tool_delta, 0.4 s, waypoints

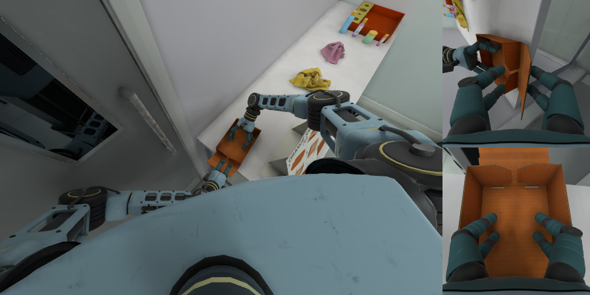R 87 690 342, -35 77 -53, -83 0 55, 59, tips 19 -38 131, 19 37 131, -19 38 131, -19 -38 131. L 18 652 188, 38 61 70, -29 79 -53, 35, tips 18 26 131, 19 -25 131, -19 -26 131, -19 26 131. Base. Head -17 66. Camera 717, 0 91 41, 100 0 0

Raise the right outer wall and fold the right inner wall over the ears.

R495499508500501500500t500500500i500500500m500515500r500494501 L501429533481500500499t500499500i500500500m500500500r500500500 B500500500 E501499
